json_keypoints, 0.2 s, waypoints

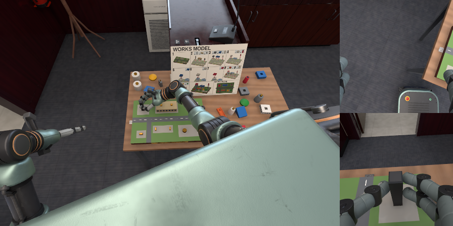R 580 -50 91, 31 76 -57, 93 -36 2, 15, tips 0 -17 145, 12 16 146, -12 16 146. L 428 264 305, 45 0 -89, 0 -100 0, 126, tips 0 75 145, 12 -74 147, -12 -74 147. Base. Camera 112 -24 830, 43 -18 -89, -38 -92 0
{"right": {"points": [543.2, -141.6, 159.7, 563.6, -43.8, 90.9, 596.6, -56.7, 91.5], "thumb": [0.0, -16.6, 144.8], "index": [11.5, 15.9, 146.2], "middle": [-11.5, 15.9, 146.4]}, "left": {"points": [373.6, 264.3, 411.7, 428.0, 191.3, 304.7, 427.9, 337.4, 304.7], "thumb": [0.0, 75.1, 145.4], "index": [11.5, -74.1, 146.5], "middle": [-11.5, -74.1, 146.5]}, "base": [0.0, 0.0, 0.000]}

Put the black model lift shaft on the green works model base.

{"right": {"points": [543.1, -141.7, 159.7, 559.3, -42.2, 90.9, 600.9, -58.5, 91.6], "thumb": [0.0, -22.6, 144.8], "index": [11.5, 20.9, 146.2], "middle": [-11.5, 21.9, 146.4]}, "left": {"points": [373.7, 264.4, 411.7, 428.1, 191.4, 304.6, 428.0, 337.5, 304.8]}, "base": [0.1, -0.2, 0.000]}
